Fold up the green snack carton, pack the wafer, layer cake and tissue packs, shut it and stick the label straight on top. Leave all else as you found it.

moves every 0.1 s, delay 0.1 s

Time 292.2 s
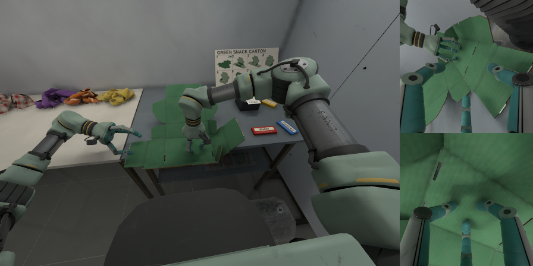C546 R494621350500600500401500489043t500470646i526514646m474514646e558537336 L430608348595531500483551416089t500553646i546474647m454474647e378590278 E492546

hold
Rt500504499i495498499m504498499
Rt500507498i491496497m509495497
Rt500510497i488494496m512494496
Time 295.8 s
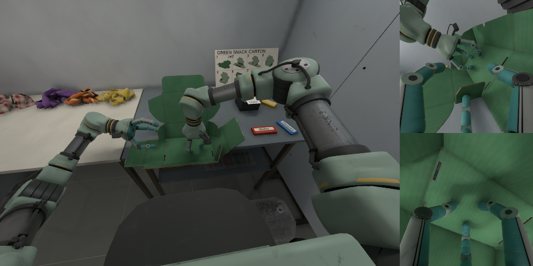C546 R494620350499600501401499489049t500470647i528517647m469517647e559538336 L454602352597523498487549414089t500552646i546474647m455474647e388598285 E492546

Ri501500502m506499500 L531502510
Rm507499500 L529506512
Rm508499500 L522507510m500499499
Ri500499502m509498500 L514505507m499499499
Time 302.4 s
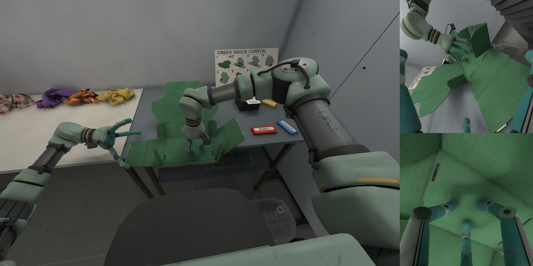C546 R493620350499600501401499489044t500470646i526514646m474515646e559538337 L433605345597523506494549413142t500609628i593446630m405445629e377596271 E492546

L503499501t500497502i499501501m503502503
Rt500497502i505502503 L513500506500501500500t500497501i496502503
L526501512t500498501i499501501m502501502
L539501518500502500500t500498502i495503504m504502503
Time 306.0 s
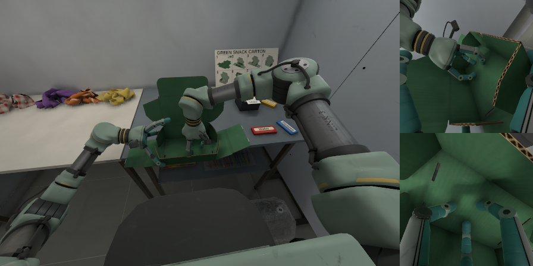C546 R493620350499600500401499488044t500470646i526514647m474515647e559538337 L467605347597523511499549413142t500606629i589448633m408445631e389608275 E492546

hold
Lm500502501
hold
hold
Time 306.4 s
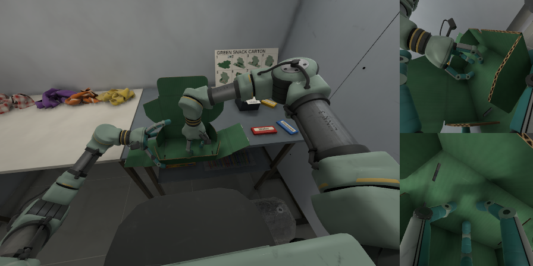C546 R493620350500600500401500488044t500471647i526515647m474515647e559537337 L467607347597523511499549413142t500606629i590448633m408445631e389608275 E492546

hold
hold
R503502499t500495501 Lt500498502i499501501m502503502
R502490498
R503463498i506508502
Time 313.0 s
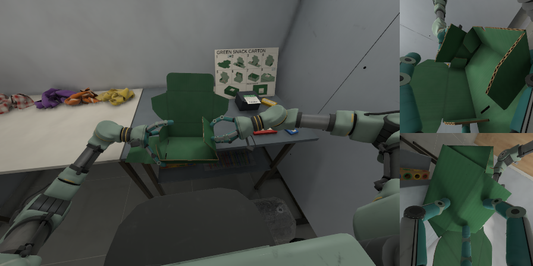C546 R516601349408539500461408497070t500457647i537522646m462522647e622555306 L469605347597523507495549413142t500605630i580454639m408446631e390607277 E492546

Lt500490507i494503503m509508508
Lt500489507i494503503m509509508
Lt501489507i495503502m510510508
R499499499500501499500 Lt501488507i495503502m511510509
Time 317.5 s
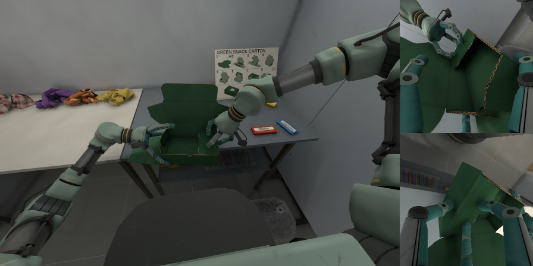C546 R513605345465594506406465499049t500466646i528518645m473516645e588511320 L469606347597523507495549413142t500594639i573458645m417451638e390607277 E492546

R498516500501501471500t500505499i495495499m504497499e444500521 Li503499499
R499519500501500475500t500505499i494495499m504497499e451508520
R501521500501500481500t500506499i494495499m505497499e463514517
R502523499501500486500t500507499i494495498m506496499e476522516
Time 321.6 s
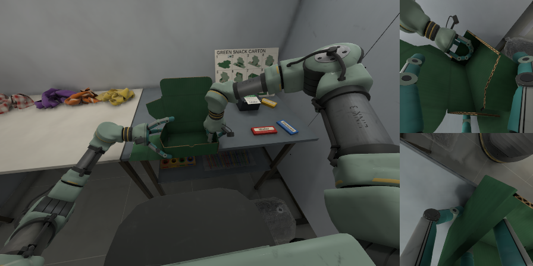C546 R515620361499600505401500485004t500487644i505506640m495506641e574530332 L467606354595523521507548413142t500594639i576456643m415452637e392609276 E492546

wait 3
R501505501 L501500500t500499501m503502502
Lt500499500m500501500
Lt500501499i501499499m499500499
Lt500502498i503499498m497499498
Lt500504497i504498497m496498497
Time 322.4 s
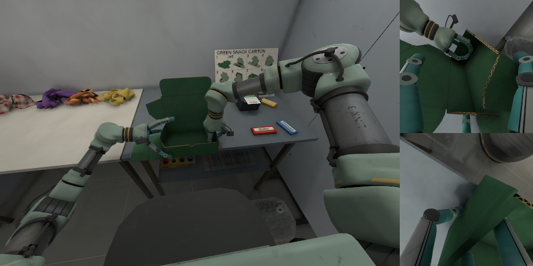C546 R515620362499600505401500485003t500487644i505506640m495506641e573530333 L467607355595523521508549413142t500595638i576455643m415451637e392610277 E492546

Lt500506495i508496493m494497495
Lt500513489i517490487m490494492
Li516491488
Lt500507494m495497496
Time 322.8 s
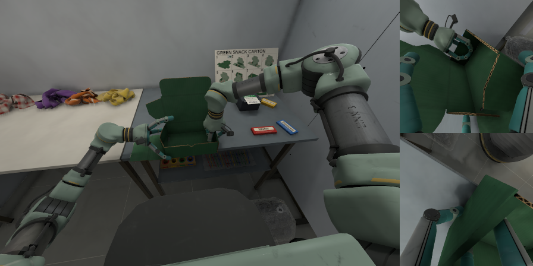C546 R515620362499600505401500485003t500487644i505506640m495506641e573530333 L467607355595523521508549413142t500606630i589448634m407446630e392610277 E492546

hold
hold
hold
L494499499
L477497496
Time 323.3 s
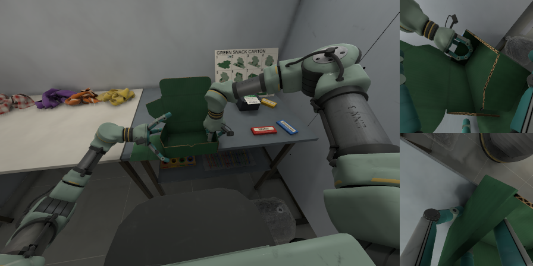C546 R515620362499600505401500485003t500487644i505506640m495506641e573530333 L467607355595523521508549413142t500609627i596445629m404445628e392610277 E492546

L462492492502502504500
L458481484508506513500
L466469478515511524500
L482458471522517535500
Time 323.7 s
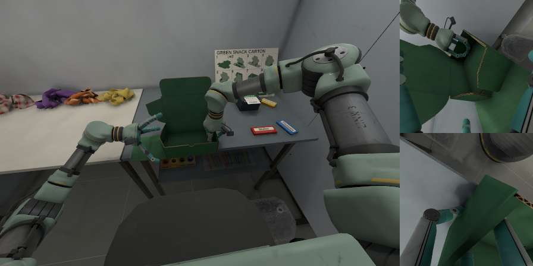C546 R515620362499600505401500485003t500487644i505506640m495506641e574530333 L456603351593531519499555416142t500609627i596445628m404445628e384602274 E492546

L495451467526521543500
L502448465529523547500
L504450466528522546500
L504456470525519541500
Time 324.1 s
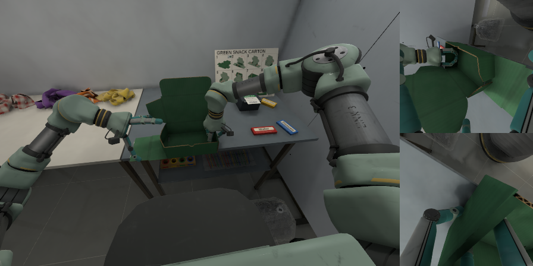C546 R515620362499600505401500485004t500486644i505506640m495506641e574530333 L454589341574566514453565440142t500609627i596445628m404445628e375580281 E492546

Ri478484481 L504465476520515532500
L502478485512509520500
hold
hold
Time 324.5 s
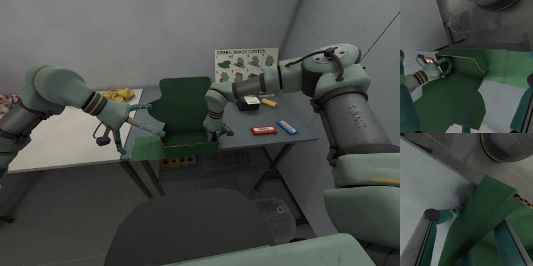C546 R515620362499600505401500485003t500487644i505506640m495506641e573530333 L454581335555582518429557458142t500609627i596445628m404445628e374566285 E492546

L501498499
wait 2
Lt500499501i499501501m501500501
Lt500494505i495503505m505503505
Lt500485513i486508512m514508512
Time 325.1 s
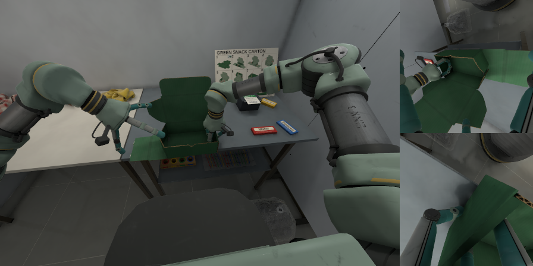C546 R515620362499600505401500485003t500487644i505506640m495506641e573530333 L454581335554582518429556458142t500609628i595445629m405445629e374565286 E492546

Lt500478516i480512515m520512515
Lt500479514i480511513m519512513
Lm513508508
Rm522484480
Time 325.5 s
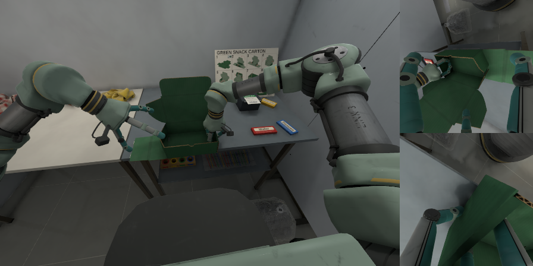C546 R515620362499600505401500485003t500487644i505506640m495506641e573530333 L455581335555582518429557458142t500585645i575457644m425457644e374566286 E492546

Ri479484481m521484480
Ri480484481
Ri479484481 L504499500501503503500t500493500i493504501m506503501
L512500499504511510500t500488500i489507501m511506500
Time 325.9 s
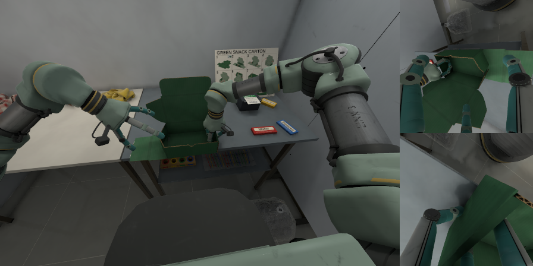C546 R515620362499600505401500485003t500487644i505506640m495506641e573530333 L455581335555582518429557458142t500581647i571459646m429459647e374565286 E492546

Rm522484480 L523501499508521517500i490506500
L533503498511531525500t500492499i491505499m508505499
L539504498513537530500t500494499i491505499m509505499
Ri478484481 L542504498514540534500t500495500i490506500m510506500
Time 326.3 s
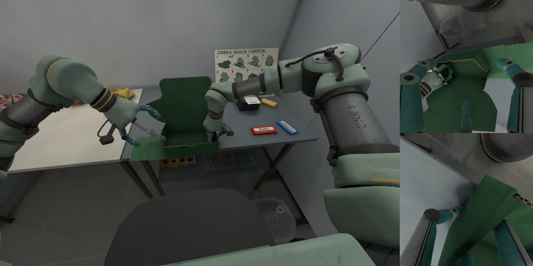C546 R515620362499600505401500485003t500487644i505506640m495506641e573530333 L461582334543589514413545480118t500568647i557467647m442466647e383557296 E492546

L543505497514541535500t500494500i489506500m511506500
L543505496514542535500t500493500i489506500m511506500
L542505496514542535500t500492500i490506500m511506500
L542506497515542535500t500492500i490506500m511506500
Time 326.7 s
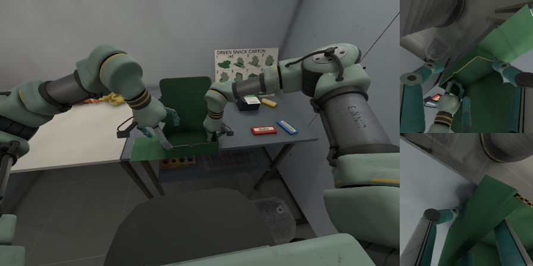C546 R515620362499600505401500485003t500487644i505506640m495506641e573530333 L473584334514598515404510526093t500560647i544474646m455474646e401540310 E492546

L545508500513537531500t500491500i490506500m510506500
L554512506509526521500t500491500i491506500m509506500
L562516513505514511500t500491500i496503500m504503500
Rm523484480 L568519518t500488500i497502500m504502500
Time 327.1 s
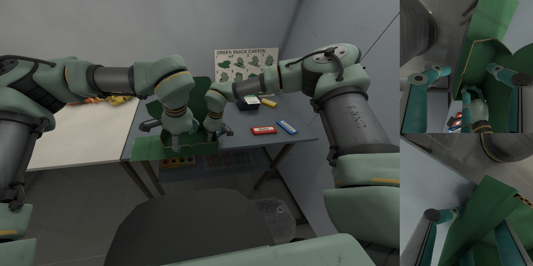C546 R515620362499600505401500485003t500487644i505506640m495506641e573530333 L487587335491596527422477558068t500549647i534481647m466481647e425530317 E492546

L565521520t500488500i498501500
L553522520t500496499i492505498m508504498
L537520517t500499500i499500500m501500500
L520513511t500498500
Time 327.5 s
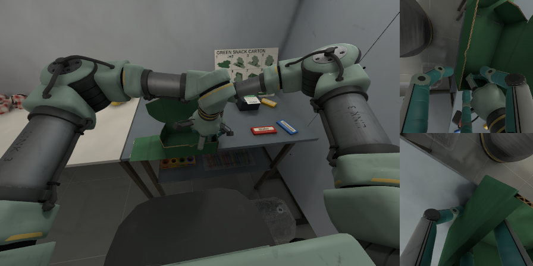C546 R515620362499600505401500485004t500487644i505507640m495506641e573530333 L506594341490596528424475560054t500538646i529484646m471483646e443534320 E492546

hold
L502502501
L500500500m499500500
hold
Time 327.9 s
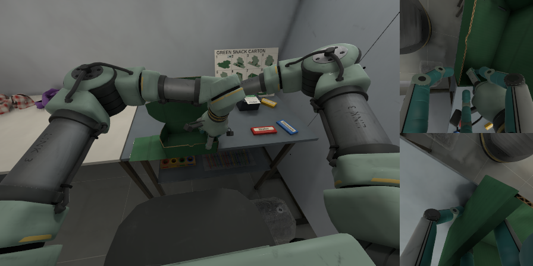C546 R515620362499600505401500485004t500487644i505506640m495506641e573530333 L509596343490595528424475560055t500536646i531482647m469482647e445535321 E492546

hold
hold
hold
L498499499
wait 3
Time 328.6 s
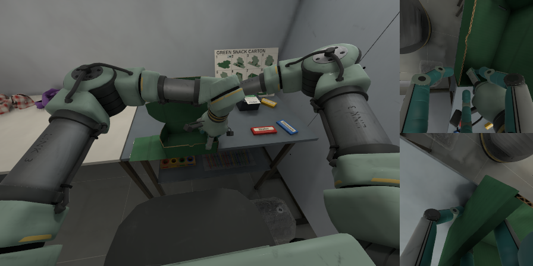C546 R515620362499600505401499485004t500487644i505507640m495506641e573530333 L509596343491595528424475560056t500536646i531482647m469482646e445536321 E492546

L499499500
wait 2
Rt500521487i480485483m520485482 L500502500
Rt500516491i486488489m515488488 L501505500
Rt500513493i489490493m511490492 L501507500
Rt500510495i492492495m508492494 L501507500
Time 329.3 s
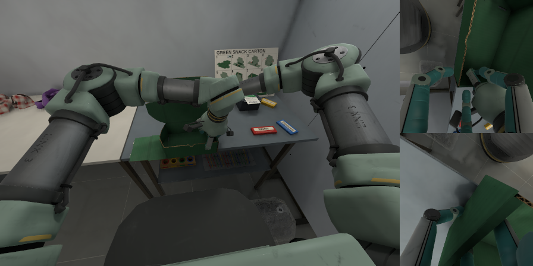C546 R515620362499600505401500485004t500487644i505507640m495506641e573530333 L509597343491595528424475560056t500536646i531482647m469482646e445536321 E492546

R501505500t500509496i494493497m506493496 L501508500
R501506500500500499500t500507497i496494498m505494497 L501510500
R501507500t500506497i497494498m504494498 L500513500
Rt500506498i497495498m503495498 L500514500
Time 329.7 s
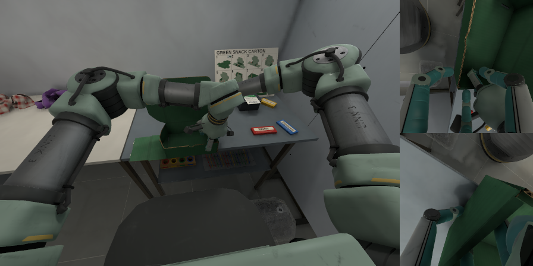C546 R515620362498600505401499485005t500487644i506507641m494507641e573530333 L509600343491595528424475560055t500536646i531482647m470483646e445539321 E492546

Rt500505498m503495498 L500514500
Rt500504499i498495499 L500513500m496497501
Rm502495498 L500513500m495495502
L499513501m494493503
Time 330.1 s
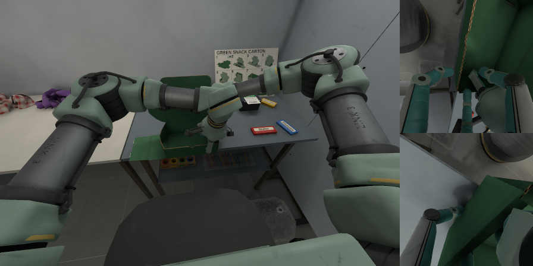C546 R515621362498600505401499484006t500486644i506507642m494507642e573531333 L510602343492595529424475560052t500536646i531482647m472487644e445541322 E492546

Rt500505498i496495498m503495498 Lm494491503
Lm493491503
Rt500507498i497496499m503496499 Lm494493502
R499503498t500507497
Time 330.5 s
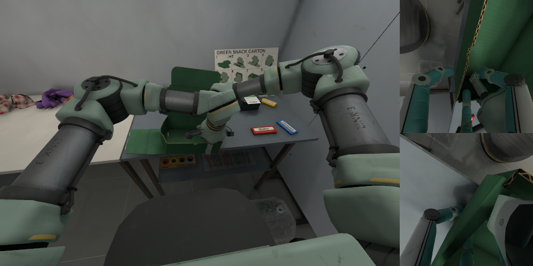C546 R515621362498600505401499484006t500485645i506506642m494506642e573531332 L509605343492595529424475560055t500536646i531482647m470483647e444542321 E492546

Lm495494501
L501501499
hold
L501501499
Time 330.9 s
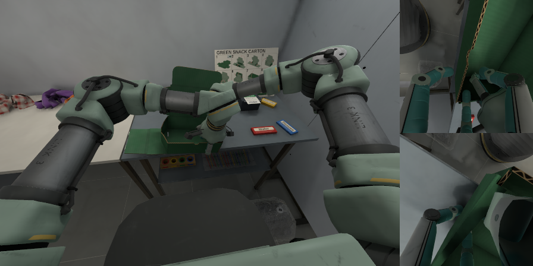C546 R515621362498600505401499484005t500485645i506505642m494506642e573531333 L509605343492595529424475560056t500536646i531482647m468482647e445542321 E492546

Rt500511495i494494496m506494496 L500501499m497495500
Rt500520489i483489487m516488487 L497499498
Rt500528482i475484477m525483477 L494497498
L491494496
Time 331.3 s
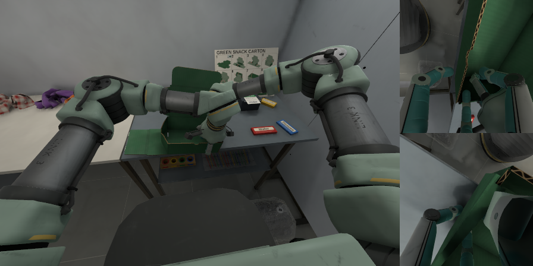C546 R515621362498600505401499484004t500485645i506505642m494506642e573531333 L509605343491595529424475560057t500536646i531482647m468481647e444542321 E492546

Ri475484477 L491490495m498496500
L494480495
L499473497m499499500
Rt500525484 L501476498m502503500
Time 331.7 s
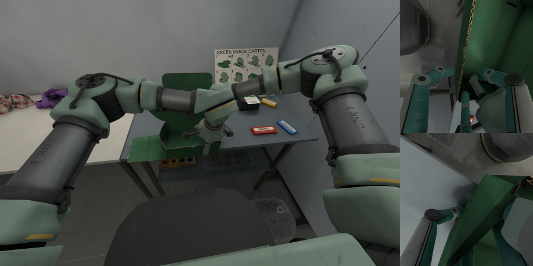C546 R515621362499600505401500485003t500487644i505506642m495507642e573531332 L507602342491595528424475560059t500536646i531482647m466478647e442538321 E492546

Ri475482477 Lm502504499
Lm502504499
L500497499
Lm501501500
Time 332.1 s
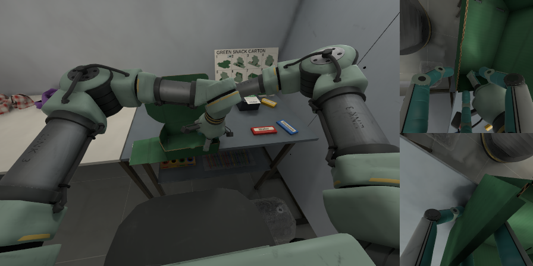C546 R515621362499600505401500485003t500487644i505506642m495507642e572531332 L507597342491595528424475560057t500536646i531482647m468481646e443536320 E492546

hold
L500499499
R500502498 L503501500500498500500
R500503498 L506503501500497500500
Rt500524485i475482476m525482477 L509504502500496500500
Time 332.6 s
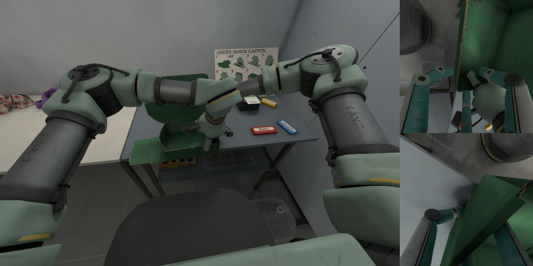C546 R515621362500600505401500485003t500487644i505506642m495507642e572531332 L508597342490595528423475559056t500536646i531482647m469482646e444536320 E492546

L509505502500496500500
L506506501
L503508500500498500500
L501509500
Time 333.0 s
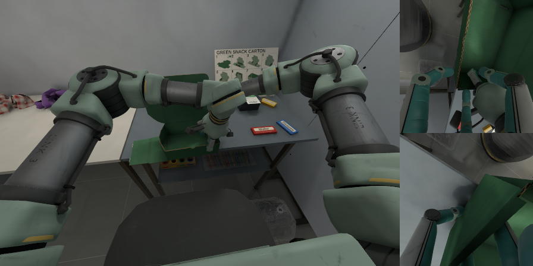C546 R515621362499600505401500484003t500487644i505506642m495507642e573531333 L510599342489595528421475556054t500536646i531482647m471483646e447537321 E492546

L500509500m496498501
R500503498i474482475 L500507501
L500506501m495498501
Lm495498500
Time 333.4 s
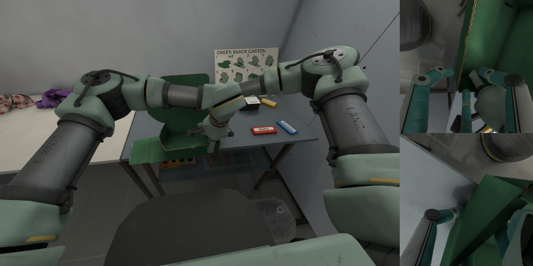C546 R515621362498600505401499484003t500487644i505506642m495507642e574531333 L510601343490595528421475556054t500536646i531482647m471483647e447539321 E492546

hold
Lm494497501
Lm493496501
hold
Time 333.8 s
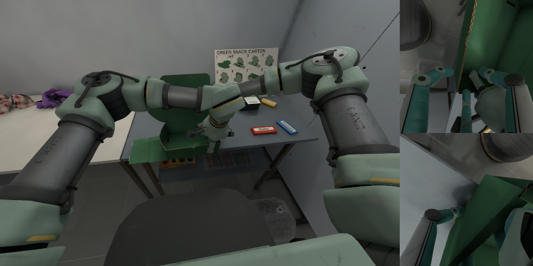C546 R515621362498600505401498484003t500487644i505506642m495507642e574531333 L510602343490595528421475556054t500536646i531482647m471484646e446539321 E492546

Lm493496501
L500501500m492496501
Rt500523486i474481474 L500497500
L500492500m492495501
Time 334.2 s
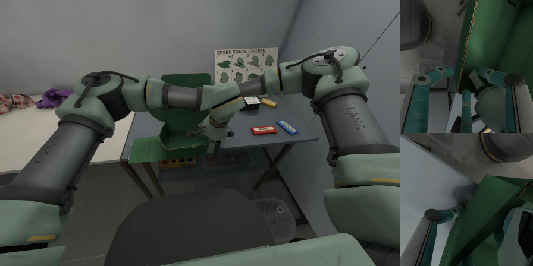C546 R515621362497600505401498484003t500487644i505506642m495507642e574531333 L510602343490595528421475556055t500536646i531482647m470483646e446539321 E492546

L502491501
L504492501
L504496501m493497501
L504501501m492498501
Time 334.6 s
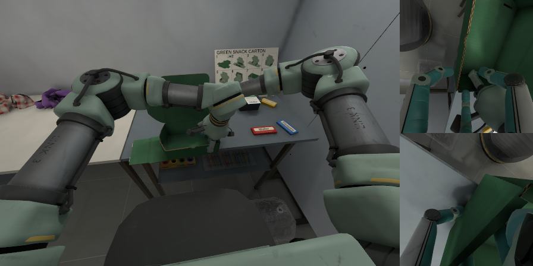C546 R515621362498600504401498483003t500487644i505506642m495507642e574531332 L510600342489596527421475556056t500536646i531482647m470481647e447538321 E492546

L503504501
L502506501
Ri473481473 L502508501
L502509501
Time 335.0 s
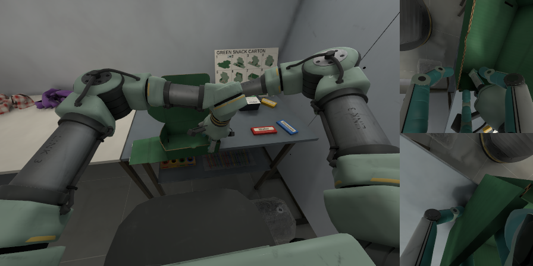C546 R515621362496600505402497483003t500487644i505506642m495507642e575532333 L511601343490595528421475556056t500536646i531482647m469482647e447539321 E492546

hold
Lm492495501
L500507502
Lm491493501
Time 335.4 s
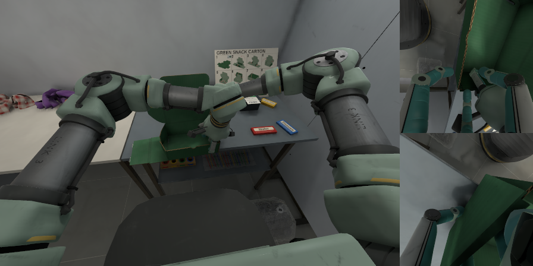C546 R515622363496600505402497482003t500487644i505506642m495507642e575532333 L511601343492595529421476556054t500536646i531482647m470485646e447540322 E492546

hold
Lm491492502
Rt500520489i475482475m522483480 Lm491492502
R499503498500501499500t500515493i480485481m517486486 Lm491491502
R500503498500500501500t500512495i483486485m514488489 L499506501
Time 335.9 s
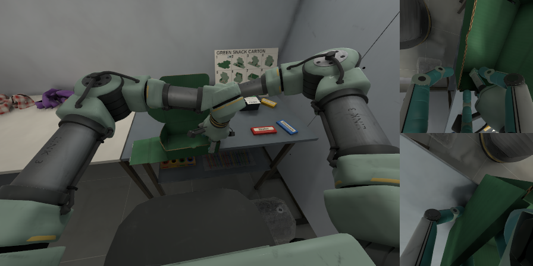C546 R515622363496600504402497482003t500487644i505506642m495507642e575532333 L511601343492595529421476556055t500536646i531482647m470484645e447540322 E492546

R500503498499499503500t500510497i485488488m511490492 L499507501m491491503
R500503498499498503500t500509497i487489490m509491494 L498508500
Ri492493495m508492494 L497510500
R500504498500499501500t500509497i493493496m507493495 L496512500
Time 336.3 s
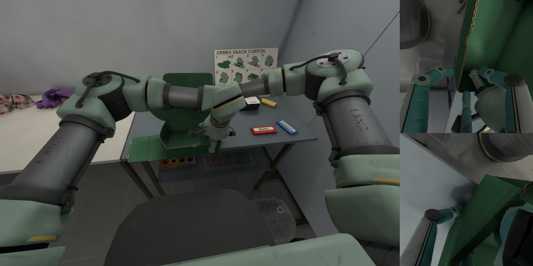C546 R515621363492600503402493480004t500486645i505506642m494506643e577533333 L512601343491595529421476556058t500536646i531482647m466481645e447540322 E492546

Rt500508497i494494496 L496513500
Rt500510495m506494496 L496514501m496495504
R499504498t500509495i495494496 Lm497495504
Rt500509496m505494496 Lm498495504
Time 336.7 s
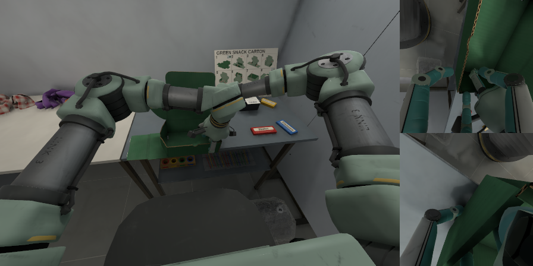C546 R515621363492600504402493480005t500486645i505506643m494506643e577533333 L512602343492595530420476556058t500536646i531482647m465481645e446540322 E492546

hold
Rt500508497 Lm502497503
Rt500507497i495493496 Lm505502501
Lm507505500
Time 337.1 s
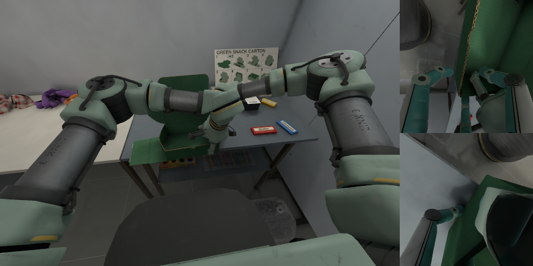C546 R515621362491600503402492480005t500487645i506507643m494507643e577533332 L511605343490596528421475556063t500536646i531482647m461474650e447542321 E492546

Lm508506498
Lm509507498
Rt500508497i494493496m506493496 L499498499m510507497
Rt500509496i494492495m507492495 L501493499m510508497
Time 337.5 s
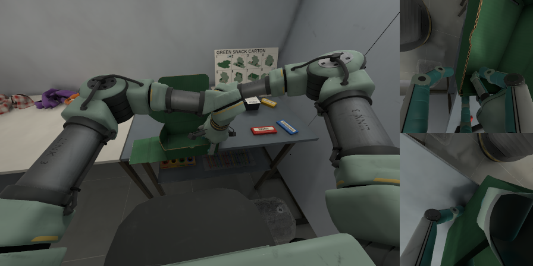C546 R515621362491600504402492480005t500487644i506507643m494507643e577533332 L511605343489596528421475556061t500536646i531482647m464477649e448541321 E492546

L502487499m510508496
L502481499m509508496
L500479499m507508496
L497484498
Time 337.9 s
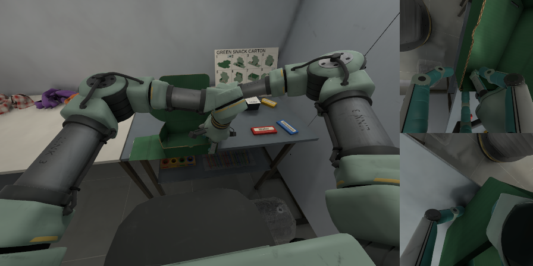C546 R515621362491600503402492480005t500488644i505508643m494508643e577533332 L511602343489595528421475556054t500536646i531482647m471483646e448538321 E492546

L495490498m499500500
L495496498m496496502
Lm495496502
hold
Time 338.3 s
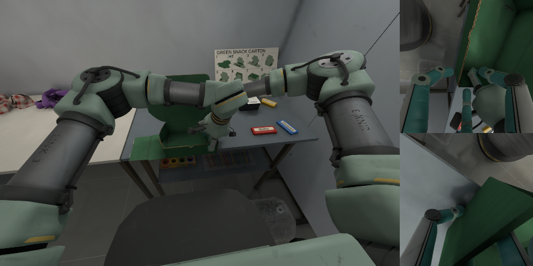C546 R515621362491600504402492480005t500488644i505508643m494508643e577533332 L511599343489595528421475556054t500536646i531482647m472484646e447537321 E492546

hold
hold
L496500500500503500500
Rt500507497i495491495m506492495 L493500501500506500500
L492503501500506500500
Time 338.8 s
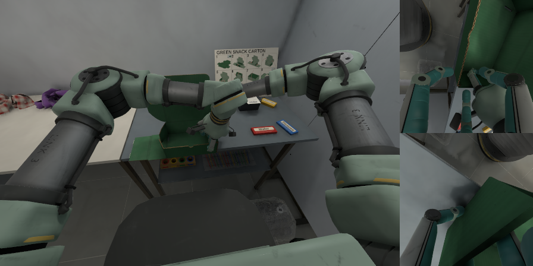C546 R515621362491600504402492480005t500488644i505508643m494508643e577533332 L510599343490595528422475557055t500536646i531482647m469482646e446537321 E492546

L494505501
Ri496491496m505493496 L497508500
L499508500
L500509499
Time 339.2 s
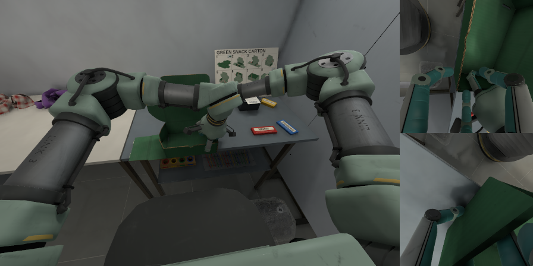C546 R515621362491600504402492480006t500488644i505508643m494508643e577533332 L508601343490596528424475560055t500536646i531482647m470483646e445538321 E492546

L500509499
L499509499m498497501
L499509499
L499508500m496493503
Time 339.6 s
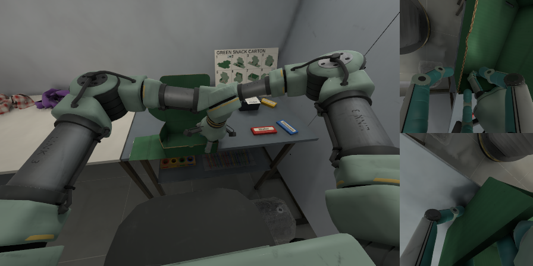C546 R515621362491600504402492480006t500487644i505508643m494508643e577533332 L509603343492595529424475560053t500536646i531482647m471487644e444540321 E492546

hold
Lm495491504
L499507499m494489504
Lm493488504
